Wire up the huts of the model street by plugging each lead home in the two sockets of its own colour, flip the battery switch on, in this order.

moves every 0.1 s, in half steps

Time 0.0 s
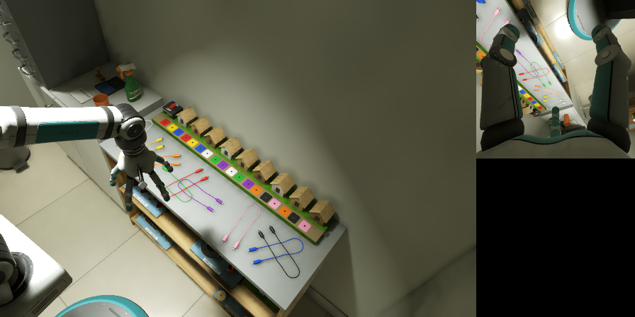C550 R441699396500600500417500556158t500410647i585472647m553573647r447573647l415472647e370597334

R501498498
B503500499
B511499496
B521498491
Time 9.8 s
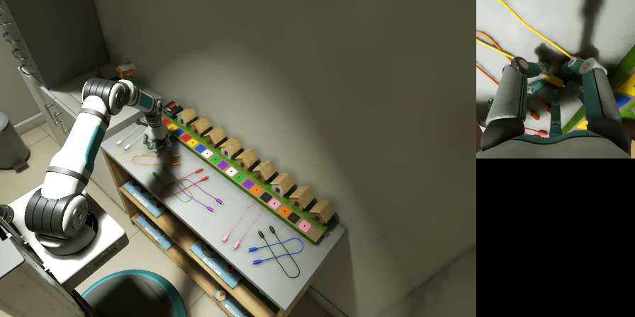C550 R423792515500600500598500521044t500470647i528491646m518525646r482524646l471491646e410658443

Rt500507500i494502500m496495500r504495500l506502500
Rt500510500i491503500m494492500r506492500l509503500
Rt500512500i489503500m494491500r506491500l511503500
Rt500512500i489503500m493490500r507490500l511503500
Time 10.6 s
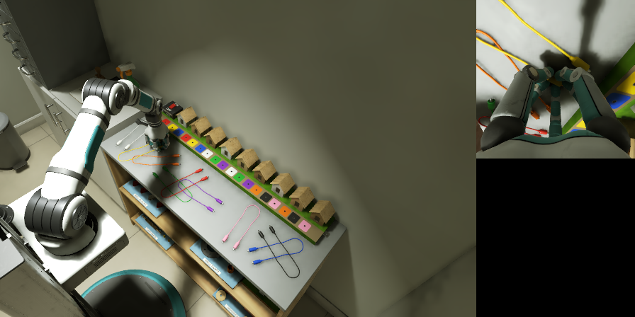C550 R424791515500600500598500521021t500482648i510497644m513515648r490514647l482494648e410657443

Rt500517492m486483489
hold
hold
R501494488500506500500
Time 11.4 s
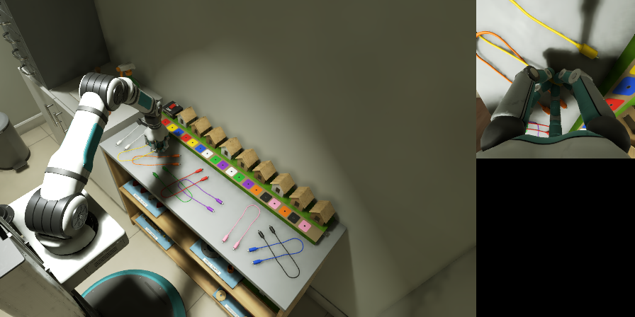C550 R424788509500600501600500504019t500483648i507498643m513514648r490512647l484498647e411650440

R508492444498542499500
R508502446498540499500
R506508452500538500500
R506516462500530500500
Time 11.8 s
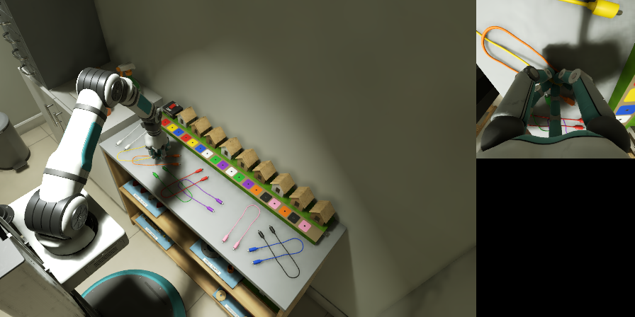C550 R426788498500600500597500475019t500483648i507498643m513514648r490512647l484498647e412645437

R505520474500518500500
R502514486500508500500
hold
hold
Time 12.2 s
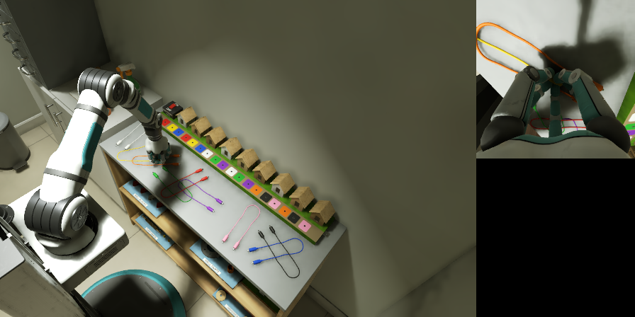C550 R427791495500600500594500466018t500483648i507498643m513514648r490512647l484498647e413645437

Rt500512494i493502496m489488492r508489493l514502493
Rt500504498i498501499m496496498r503496498l505501498
Rt500499500i501500500m500501500r500501500l499500500
hold
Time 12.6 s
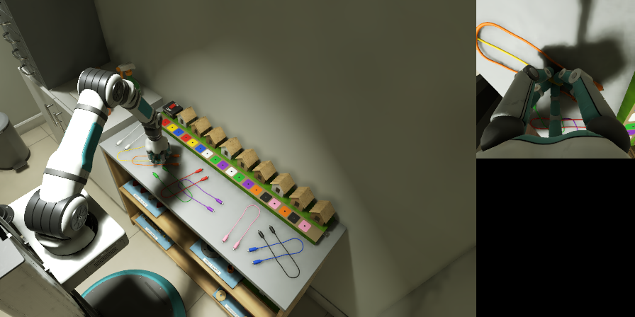C550 R427791495500600500594500466022t500481649i508497644m514515649r489513648l483498648e413645438

Ri501500500m500501500r500501500
Rt500499500i501500500m500501500l500499500
Rt500497499i503499500m502502499r499502499l498498499
Rt500494499i509497501m502505499r497506499l494496499
Rt500491498i516495503m503508498r494509499l491494499
Rt500491499i517494503m504511498r494510500l490494500
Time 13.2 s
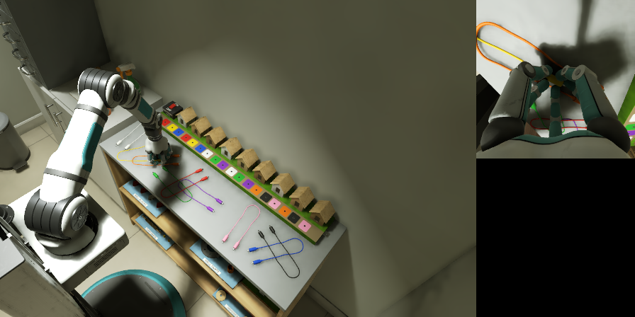C550 R427791495500600500594500466032t500475647i516495644m516519647r487518646l478495646e413645438

Rt500493499i513496502m503508499
Rt500497500i507498501m501503500
Rm499499501
Rt500501500
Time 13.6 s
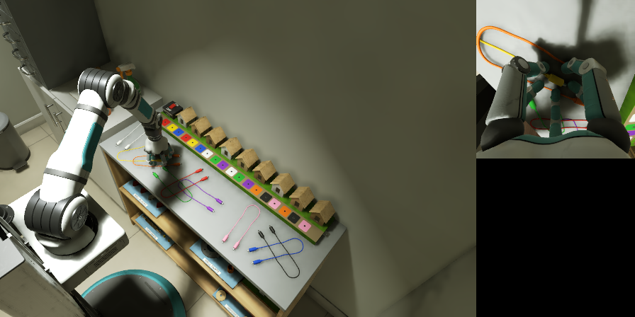C550 R427791495500600500594500466046t500469647i528491646m519526647r482524647l471491647e413645438

Rm499499500
hold
hold
hold
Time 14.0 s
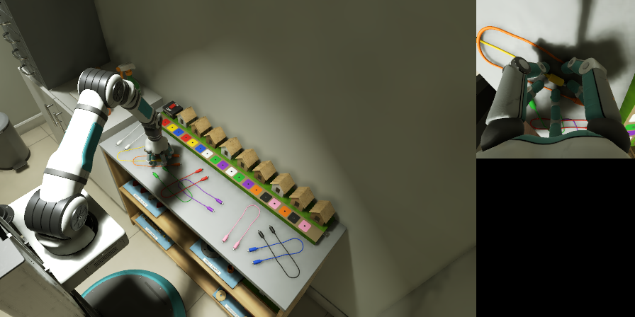C550 R427791495500600500594500467044t500470647i528491646m518524647r482525647l471491647e413645438

R500484500
R499466502
R498442508
R497430510
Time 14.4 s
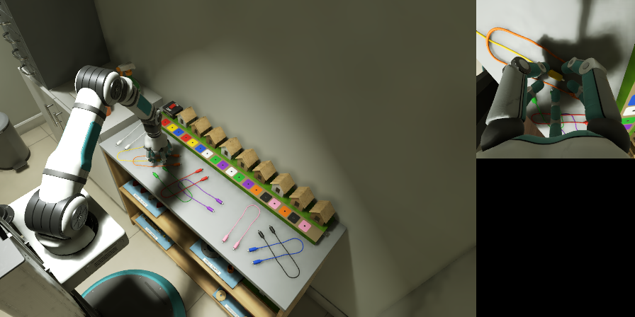C550 R426785496500600500594500467044t500470647i528491646m518524647r482525647l471491647e412641435

R498450506
R500482500
R501498498
hold
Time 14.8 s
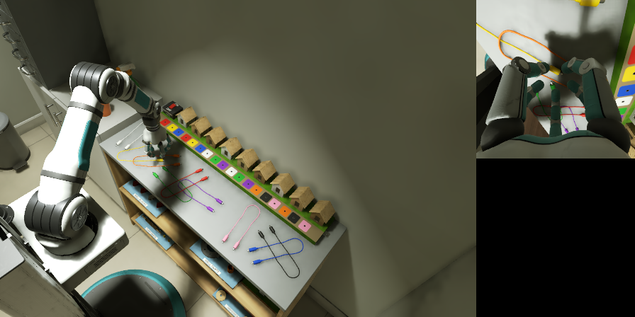C550 R426779498500600500594500467044t500470647i528491646m518524647r482525647l471491647e412638434

hold
R499484498501486498500t500502500i499500500m499498500r501498500l502501500
R497472497502468494500t500505500i496501500m497496500r503495500l505502500
R495472495498442491500t500505500
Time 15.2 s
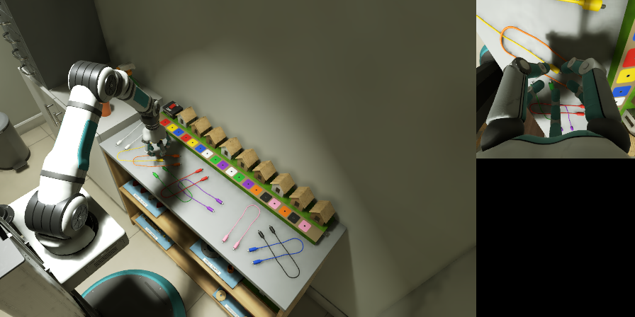C550 R426776498502600501597498477041t500472647i527491646m517523647r483523647l473491647e411636432

R496480493493422488500t500505500i496502500m497496500r503495500l506501500
R496488493489412487500t500504500i495502500m497496500r503496500l505501500
R497490495489410487500t500502499i497501499m498497499r503497498l504501498
R500490494487410486500t500505498i494502497m496494497r505494497l507502497
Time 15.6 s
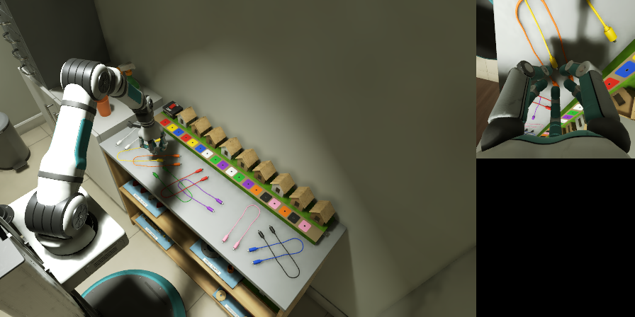C550 R425773497512599498592490538029t500477647i522493646m513519647r487518647l479493647e407634432

R500492494483410487500t500501500i500499500m500499500r501500500l501500500
R502494494481408487500t500503499i496501499m498497499r502497499l504501499
R503494497481410487500t500502499i496501499m498497499r502497499l503501499
R503494497478410488500t500499501i500500501m501501501r498502501l498500501
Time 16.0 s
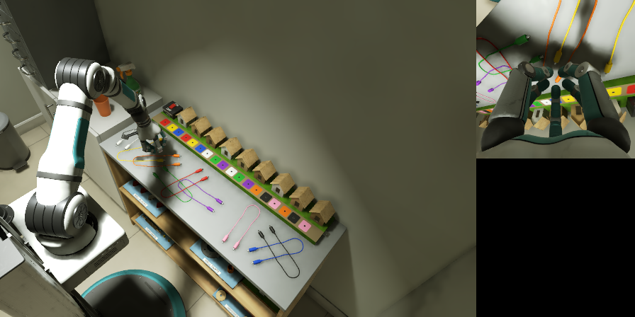C550 R426772496523597497547492588022t500480645i519494645m511515645r490515645l483494645e404633432

R505494497474410487500
R504496499473412485500i503499502
R504496501473412485500
R503496503471414486500
